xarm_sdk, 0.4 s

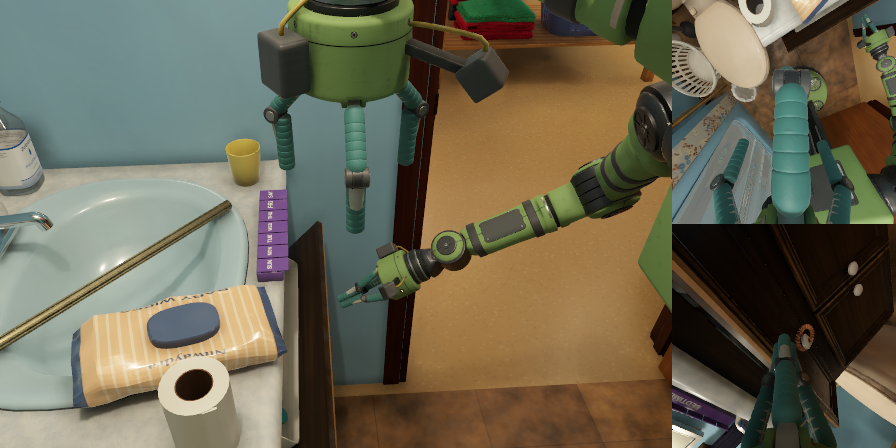R 451 -431 626, 87 0 -50, -50 0 -87, 2. L 476 -32 1176, 0 0 -100, 0 -100 0, 102. Camera 506 348 1439, -4 -78 -62, -100 6 -1
right.set_servo_cartesian([450.9, -431.4, 625.5, -120.1, 0.2, -89.9])
right.set_gripper_position(16)
left.set_servo_cartesian([475.7, -31.6, 1176.1, 180.0, 0.0, 0.0])
left.set_gripper_position(850)

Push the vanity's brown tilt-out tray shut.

right.set_servo_cartesian([468.2, -431.5, 627.1, -120.1, 0.2, -89.9])
right.set_gripper_position(0)
left.set_servo_cartesian([475.9, -31.8, 1175.8, 180.0, 0.0, 0.0])
